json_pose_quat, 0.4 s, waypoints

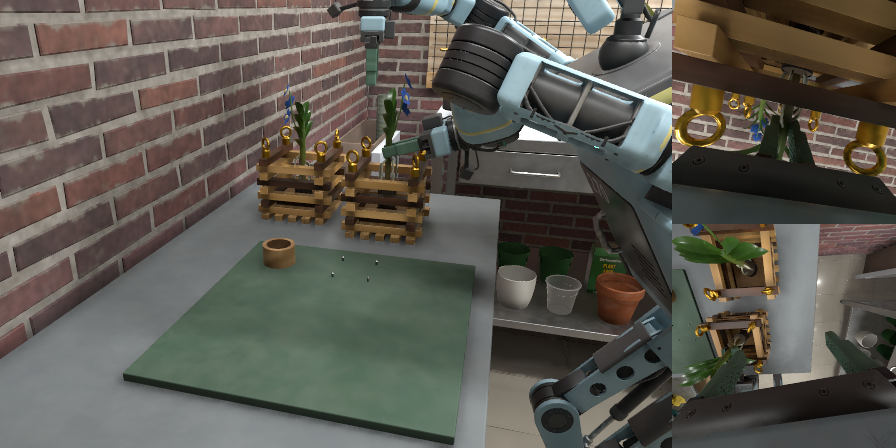R 534 -284 286, 0 0 -100, 0 -100 0, 110. L 490 -133 162, 94 -15 -30, 16 99 0, 14. Base. Camera 488 959 433, 9 -93 -36, -100 -10 0
{"right": {"position": [0.534, -0.284, 0.286], "rotation": [0.000, 1.000, 0.000, 0.000], "gripper": 0.110}, "left": {"position": [0.490, -0.133, 0.162], "rotation": [0.588, 0.066, 0.805, -0.048], "gripper": 0.014}, "base": [0.000, 0.000, 0.000]}

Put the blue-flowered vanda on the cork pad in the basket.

{"right": {"position": [0.534, -0.284, 0.287]}, "left": {"position": [0.490, -0.133, 0.147], "gripper": 0.011}}
